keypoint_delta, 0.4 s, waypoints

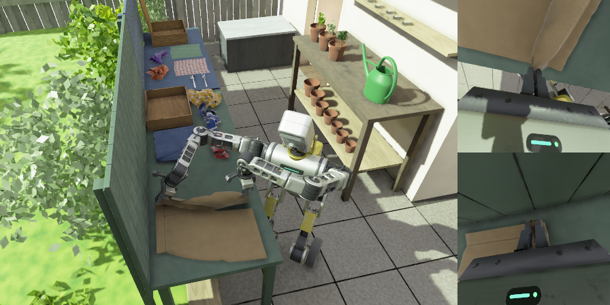R -380 1220 1042, -59 79 -13, -22 0 98, 8. L 44 1152 1011, 0 100 0, -21 0 98, 4. Base. Camera 2112, -2 66 75, 100 3 0

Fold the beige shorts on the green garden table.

R496500515497500507500500498 L496499507500501497498501505 B500500507
